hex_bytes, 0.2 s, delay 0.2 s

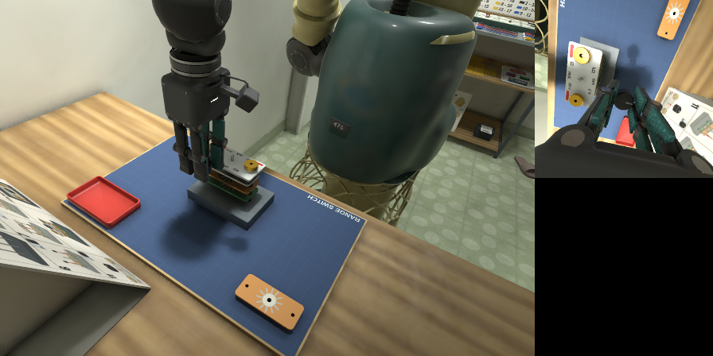R -74 323 405, 1 100 1, -53 1 -85, 26. Camera 1291, 6 65 76, 100 -10 0

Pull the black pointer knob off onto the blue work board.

7F98DAA0E800800800FFF
